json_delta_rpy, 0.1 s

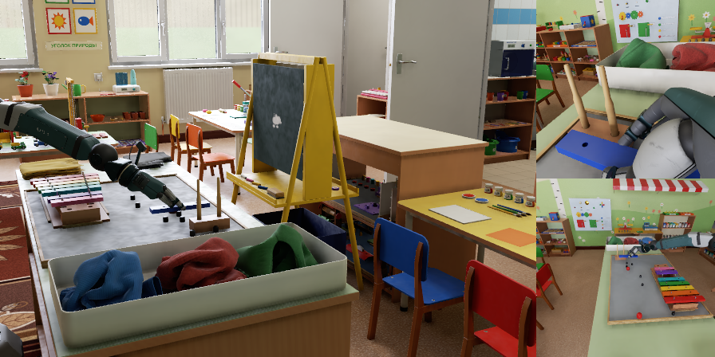R 580 700 74, -6 74 -67, 100 9 0, 15, tips 15 26 124, 15 67 125, 7 45 62. Base. Camera 2058 275 534, -88 41 -25, 42 91 0

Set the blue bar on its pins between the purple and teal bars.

{"arm": {"position": {"x": 0.6, "y": -0.4, "z": -0.1}, "grip": 0.00}, "base": {"forward": -7.8, "left": 0.0, "turn_left": 0.1}}
